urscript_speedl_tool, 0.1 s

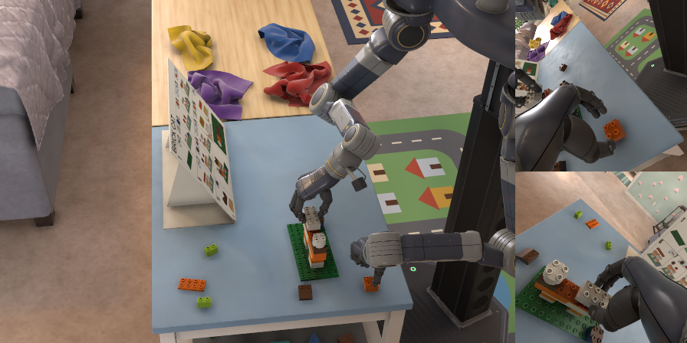R 119 1266 1259, 0 100 0, -99 0 -15, 25, tips 16 26 124, 24 67 125, 7 66 125, -10 43 56, -22 42 51. L 260 1326 1125, 0 100 0, 7 0 -100, 43, tips 15 -18 124, 23 -75 125, 7 -76 125, -10 -41 66, -21 -39 60. Base. Camera 2138, -1 66 75, 100 1 0

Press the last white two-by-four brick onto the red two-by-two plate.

speedl(in_tool([-0.001, 0.002, 0.026, 0.00, 0.00, 0.04]), a=5) # right
rq_move(227) # right
set_thumb([0.000, 0.000, 0.000]) # right
set_index([0.000, 0.000, 0.000]) # right
set_middle([0.000, 0.000, 0.000]) # right
set_ring([0.000, 0.000, 0.000]) # right
set_little([0.000, 0.000, 0.000]) # right
speedl(in_tool([0.000, 0.000, 0.000, 0.00, 0.00, 0.00]), a=5) # left
rq_move(140) # left
set_thumb([0.000, 0.000, 0.000]) # left
set_index([0.000, 0.000, 0.000]) # left
set_middle([0.000, 0.000, 0.000]) # left
set_ring([0.000, 0.000, 0.000]) # left
set_little([0.000, 0.000, 0.000]) # left
set_base([0.000, 0.000, 0.00])
